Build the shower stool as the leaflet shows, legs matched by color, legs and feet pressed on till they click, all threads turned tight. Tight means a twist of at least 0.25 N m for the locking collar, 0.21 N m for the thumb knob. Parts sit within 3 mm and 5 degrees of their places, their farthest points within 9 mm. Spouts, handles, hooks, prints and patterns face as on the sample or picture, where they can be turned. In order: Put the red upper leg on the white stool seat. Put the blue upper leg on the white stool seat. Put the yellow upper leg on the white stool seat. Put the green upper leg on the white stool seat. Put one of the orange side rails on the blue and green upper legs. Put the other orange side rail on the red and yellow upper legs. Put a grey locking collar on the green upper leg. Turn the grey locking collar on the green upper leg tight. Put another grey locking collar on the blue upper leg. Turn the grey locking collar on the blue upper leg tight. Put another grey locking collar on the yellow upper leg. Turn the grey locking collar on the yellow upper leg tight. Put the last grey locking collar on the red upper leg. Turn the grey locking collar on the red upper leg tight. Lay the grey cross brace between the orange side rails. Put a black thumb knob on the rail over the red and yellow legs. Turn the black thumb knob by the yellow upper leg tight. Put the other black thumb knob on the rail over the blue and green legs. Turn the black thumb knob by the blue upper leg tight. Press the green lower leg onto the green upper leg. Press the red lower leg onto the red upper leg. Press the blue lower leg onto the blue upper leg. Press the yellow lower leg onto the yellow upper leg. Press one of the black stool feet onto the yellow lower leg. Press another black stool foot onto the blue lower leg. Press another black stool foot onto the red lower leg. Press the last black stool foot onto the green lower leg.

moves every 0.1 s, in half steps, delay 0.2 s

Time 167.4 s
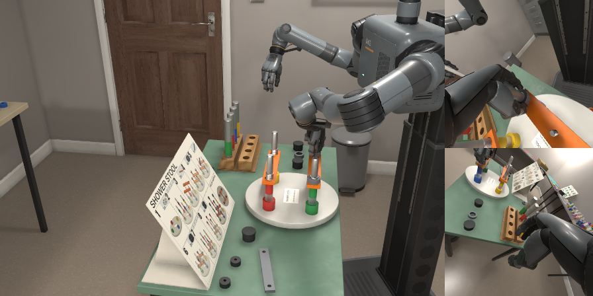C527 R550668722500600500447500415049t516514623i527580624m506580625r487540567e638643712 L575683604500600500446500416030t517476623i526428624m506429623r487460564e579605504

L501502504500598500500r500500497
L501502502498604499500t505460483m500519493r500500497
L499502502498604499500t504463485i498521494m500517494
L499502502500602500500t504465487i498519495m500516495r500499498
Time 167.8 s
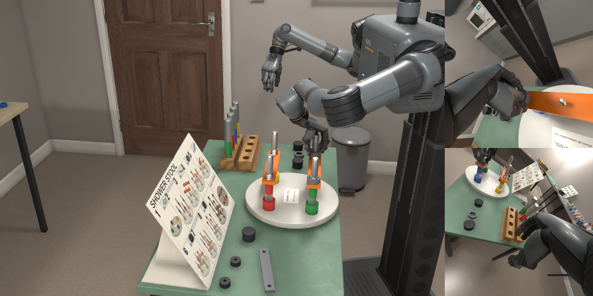C527 R550668722500600500447500415049t516514623i527580624m506580625r487540567e638643712 L575683604500600500406500466029t517475623i526429624m506430623r487460560e572607516

L499500502500604500500t504468488i499518495m500515495r500499498
L499502502500604500500t503469489m500514495
L499502502498604499500t503471490i499517496r500499499
L499502502498604501500t503472491
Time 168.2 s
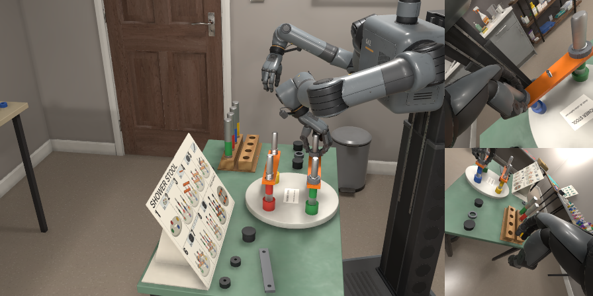C527 R551668722500600500447500415049t516514623i527580624m506580625r487540567e638643712 L575683605500600500409500541030t517475623i526428624m506430624r487459558e566608534

L499500502499604502500t503473491i499516496m500513495r500499499
L498500499500606500500
L498502501500602500500t503474492m500513496
L498502501500590500500
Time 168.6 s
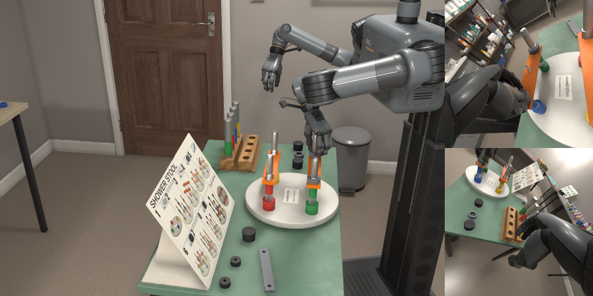C527 R551668722500600500447500415049t516514623i527580624m506580625r487540567e638643712 L575683605500600500463500593030t517475623i526428625m506429624r486458556e564606547

L498500499500572500500t504473491
L498500499499542502500m500513495
Lt503475492i499514496m500512496
L498500501500502500500t504473491i499515496
